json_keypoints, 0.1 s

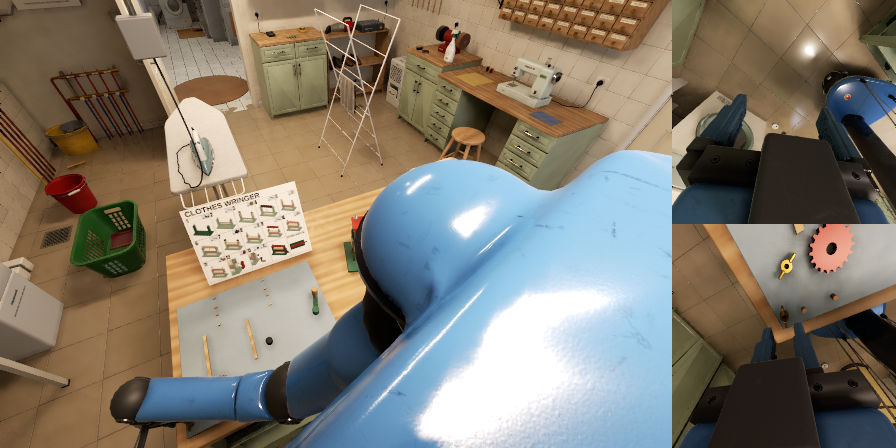R 471 64 905, 0 0 -100, -70 -71 0, 27. L 321 670 977, 0 0 -100, 0 -100 0, 94. Base. Head -55 47. Camera 76 -65 1767, 39 -56 -73, -82 -57 0
{"right": {"points": [470.9, 64.0, 1025.5, 487.4, 80.9, 905.5, 454.6, 47.5, 905.4]}, "left": {"points": [321.2, 669.7, 1097.1, 321.1, 612.7, 977.1, 321.1, 726.7, 977.1]}, "base": [0.0, 0.0, 0.000], "head": [-0.959, 0.822]}

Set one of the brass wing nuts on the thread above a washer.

{"right": {"points": [470.5, 63.7, 998.1, 482.8, 78.6, 878.2, 457.7, 50.2, 878.0]}, "left": {"points": [321.3, 669.6, 1097.2, 321.3, 612.5, 977.2, 321.3, 726.5, 977.2]}, "base": [0.0, -0.1, 0.000]}
